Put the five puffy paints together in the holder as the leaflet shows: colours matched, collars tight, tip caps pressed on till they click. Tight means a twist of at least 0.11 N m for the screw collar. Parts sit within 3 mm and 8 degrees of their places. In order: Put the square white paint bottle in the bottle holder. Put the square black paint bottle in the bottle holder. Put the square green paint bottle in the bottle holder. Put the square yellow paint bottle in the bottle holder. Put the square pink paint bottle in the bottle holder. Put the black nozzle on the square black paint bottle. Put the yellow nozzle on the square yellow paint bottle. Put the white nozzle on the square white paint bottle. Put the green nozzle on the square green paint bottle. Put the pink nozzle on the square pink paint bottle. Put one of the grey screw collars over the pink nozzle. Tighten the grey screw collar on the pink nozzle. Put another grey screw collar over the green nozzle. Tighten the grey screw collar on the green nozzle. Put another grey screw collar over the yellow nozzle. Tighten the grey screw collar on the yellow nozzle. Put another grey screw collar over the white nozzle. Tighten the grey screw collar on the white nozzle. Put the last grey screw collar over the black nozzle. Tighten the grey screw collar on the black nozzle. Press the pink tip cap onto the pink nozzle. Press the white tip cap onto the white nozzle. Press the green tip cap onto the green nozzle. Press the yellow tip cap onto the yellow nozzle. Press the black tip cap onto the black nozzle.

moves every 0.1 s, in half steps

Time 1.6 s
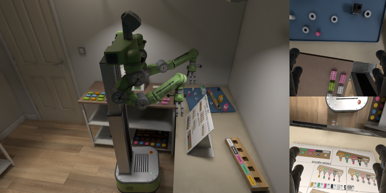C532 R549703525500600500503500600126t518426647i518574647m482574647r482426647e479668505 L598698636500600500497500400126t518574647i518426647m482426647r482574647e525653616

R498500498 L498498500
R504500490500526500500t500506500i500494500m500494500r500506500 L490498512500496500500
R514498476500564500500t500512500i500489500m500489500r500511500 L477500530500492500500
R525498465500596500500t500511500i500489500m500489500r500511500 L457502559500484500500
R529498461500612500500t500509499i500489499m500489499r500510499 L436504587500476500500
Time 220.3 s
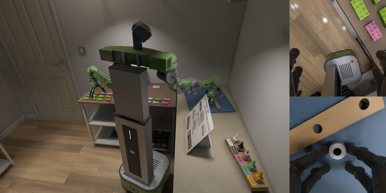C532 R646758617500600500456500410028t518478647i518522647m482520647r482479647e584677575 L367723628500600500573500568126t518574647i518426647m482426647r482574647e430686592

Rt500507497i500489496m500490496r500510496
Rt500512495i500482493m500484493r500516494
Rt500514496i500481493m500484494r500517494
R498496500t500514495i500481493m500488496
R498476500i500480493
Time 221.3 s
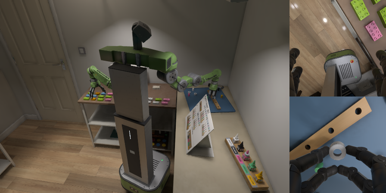C532 R651742621500600500442500418024t518480646i518520646m482505642r482493642e587669577 L367723628500600500573500568126t518574647i518426647m482426647r482574647e430686592

R510478506
hold
R498498498
R498496498500500500500
hold
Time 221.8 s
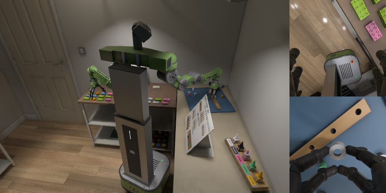C532 R652740622500600500440500420024t518480646i518520646m482505642r482493642e589667578 L367723628500600500573500568126t518574647i518426647m482426647r482574647e430686592

hold
B499499500
B492495499
B480486498
B468477498
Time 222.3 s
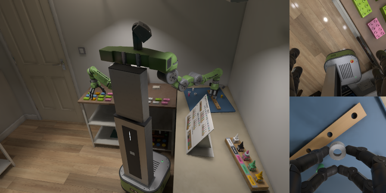C532 R652740619500600499440499420024t518480646i518520646m482505642r482493642e589667574 L368724625500600500574500568126t518574647i518426647m482426647r482574647e431686588

B461472498
B462473497
B470479497
B485489499
hold
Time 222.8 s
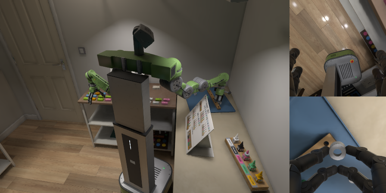C532 R655739594500600501439501420024t518480646i518520646m482505642r482493642e591667553 L371722602500600502574499567126t518574647i518426647m482426647r482574647e433686569

hold
hold
hold
hold
hold
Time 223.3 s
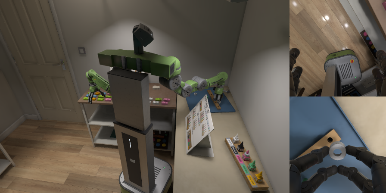C532 R654740598500600500439500420024t518480646i518520646m482505642r482493642e591667554 L370723606500600500574500567126t518574647i518426647m482426647r482574647e433686569

hold
hold
hold
hold
R498476496e498502498
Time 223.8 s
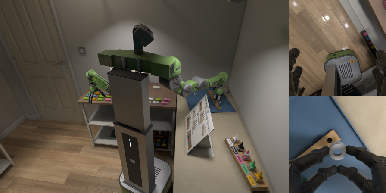C532 R654740597500600500440500420024t518480646i518520646m482505642r482493642e591667554 L370723606500600500574500567126t518574647i518426647m482426647r482574647e433686569

R498448494e496498498
R498410496e500482498
R498384496
R498368492
R496366478498504502500
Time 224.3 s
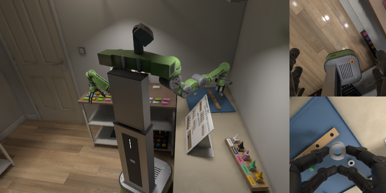C532 R655714596501600500439501421024t518480646i518520646m482505642r482493642e590661553 L370723606500600500574500567126t518574647i518426647m482426647r482574647e433686569

R496372454498506502500
R496386430500510502500
R496418398500512502500e492478448
R496450376498514502500e486500438
R497478364498514502500e482506430 Le500502500
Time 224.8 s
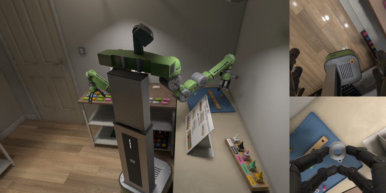C532 R654693577501600501433502426024t518480646i518520646m482505642r482493642e587653542 L370723606500600500574500567126t518574647i518426647m482426647r482574647e433686569

R499492360498512502500
R497500358498512502500
R497500358498512502500
R497500358498514502500e484508436
R497500356498514502500e488510440
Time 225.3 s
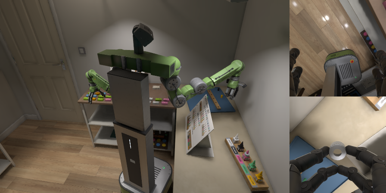C532 R653692538502600501424502435024t518480646i518520646m482505642r482493642e581655524 L370723605500600500574500567126t518574647i518426647m482426647r482574647e433686569

R495500356498514502500e492508442
R497498356498516502500
R497500358498516502500
R497500358498516502500e500500444
R495500358498516500500e502502444
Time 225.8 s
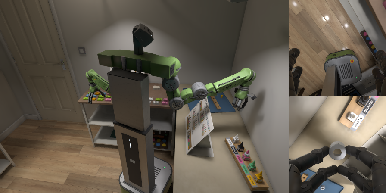C532 R652692502501600501416501446024t518480646i518520646m482505642r482493642e579656509 L370723605500600500574500567126t518574647i518426647m482426647r482574647e433686569

R495498360498516500500e504498444
R497498360498514500500e508494442
R497498362498514500500
R495498360498514500500
R495498362500514500500
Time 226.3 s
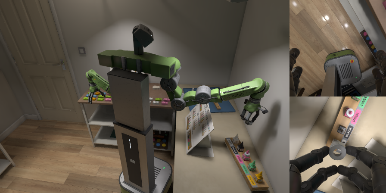C532 R651692466500600500409500458024t518480646i518520646m482505642r482493642e582654494 L370723605500600500574500567126t518574647i518426647m482426647r482574647e433686569

R497500360500514498500
R497506364498514498500
R497524372498516498500
R496546386498516498500
R498578416498512498500
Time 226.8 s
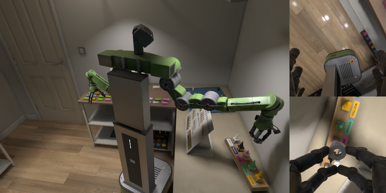C532 R650698434500600501405501470024t518480646i518520646m482505642r482493642e587654476 L370723605500600501574500567126t518574647i518426647m482426647r482574647e433686569

R498604450498508498500
R500614480
R500608496
R500584504
R498556504
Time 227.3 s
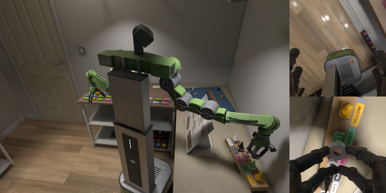C532 R649723429500600501404501472024t518480646i518520646m482505642r482493642e587669473 L370723605500600501574500567126t518574647i518426647m482426647r482574647e433687569

R500526504
hold
hold
hold
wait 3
R498496502
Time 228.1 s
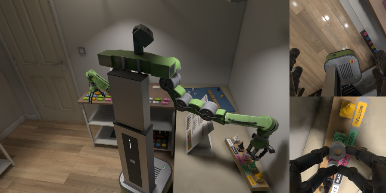C532 R650726429501600500404501472024t518480646i518520646m482505642r482493642e586671473 L371723605500600501574500567126t518574647i518426647m482426647r482574647e433687569

hold
R498498502
hold
hold
R494512500
R490526500500500498500
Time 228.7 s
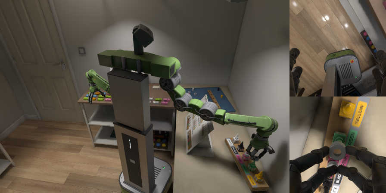C532 R649728429501600500404501472024t518480646i518520646m482505642r482493642e586672473 L370723605500600501574500567126t518574647i518426647m482426647r482574647e433687569

R492536500
R496536500
R498534500
R498528500
R498520502
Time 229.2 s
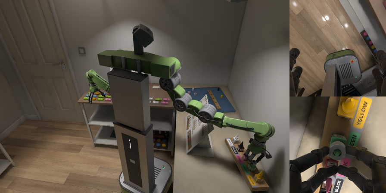C532 R649736429501600501404502472024t518480646i518520646m482505642r482493642e585676474 L371723605500600501574500567126t518574647i518426647m482426647r482574647e433687569

R500514502
R498508502
R498504500t500510497i500485495m500496499r500504499
Rt500504499i500495499m500499500r500501500
Rt500499500i500501500m500501500r500499500
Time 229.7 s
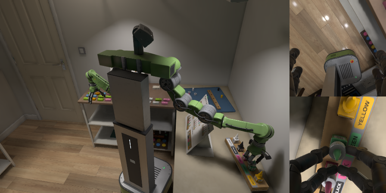C532 R649738429502600500404502472025t518479646i518521646m482506642r482492642e585677474 L370723605500600501574500567126t518574647i518426647m482426647r482574647e433687569

Rt500499500i500501500m500501500
Rt500498500i500502500m500502500r500498500
Rt500498500i500502500m500503500r500498500
Rt500494500i500506500m500509501r500491501
Ri500505500m500515503r500487503
Rt500497500i500503500m500515503r500486503
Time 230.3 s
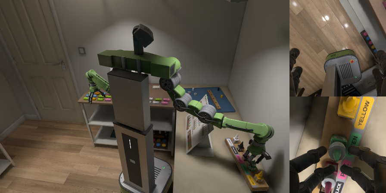C532 R649738429502600500404502472037t518473647i518526646m482514643r482485643e585677474 L370723605500600501574500567126t518574647i518426647m482426647r482574647e433687569

Rm500512503r500490503
Rr500494502
R502496494m500504501r500496501
R504496486500500502500t500503500i500498500m500499501r500501501
R504494482t500505500i500495500m500496500r500503500
